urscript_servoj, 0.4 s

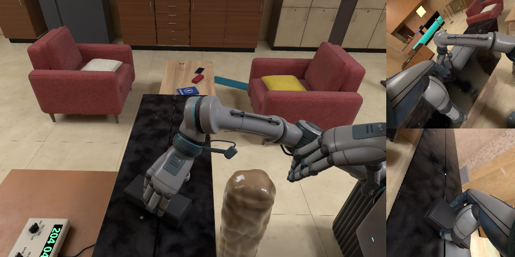R joints 111 3 106 35 -52 -95 -8, 664 43 38, 21 -9 -97, 35 94 -1, 54, tips 13 12 123, 20 80 123, 4 81 123, -13 80 120, -28 73 108. L joints 157 36 88 89 -17 -124 88, 367 67 211, 0 0 -100, -97 24 0, 93, tips 15 10 122, 21 -103 119, 4 -105 123, -13 -106 119, -28 -102 98. Torso joints 829. Camera 544 406 550, 13 -77 -62, -98 -18 2
servoj([1.9378, 0.0460, 1.8441, 0.6155, -0.9020, -1.6613, -0.1437]) # right
rq_move(108) # right
set_thumb([0.013, 0.012, 0.123]) # right
set_index([0.020, 0.080, 0.123]) # right
set_middle([0.004, 0.081, 0.123]) # right
set_ring([-0.013, 0.080, 0.120]) # right
set_little([-0.028, 0.073, 0.108]) # right
servoj([2.7363, 0.6343, 1.5398, 1.5481, -0.3016, -2.1563, 1.5421]) # left
rq_move(0) # left
set_thumb([0.015, 0.010, 0.122]) # left
set_index([0.021, -0.103, 0.119]) # left
set_middle([0.004, -0.105, 0.123]) # left
set_ring([-0.013, -0.106, 0.119]) # left
set_little([-0.028, -0.102, 0.098]) # left
set_torso([0.829])

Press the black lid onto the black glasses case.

servoj([1.8863, 0.0675, 1.8725, 0.6682, -0.9604, -1.6438, -0.1330]) # right
rq_move(149) # right
set_thumb([0.018, 0.048, 0.112]) # right
set_index([0.020, 0.053, 0.118]) # right
set_middle([0.004, 0.069, 0.121]) # right
set_ring([-0.012, 0.075, 0.119]) # right
servoj([2.7277, 0.6322, 1.5393, 1.5415, -0.3082, -2.1540, 1.5351]) # left
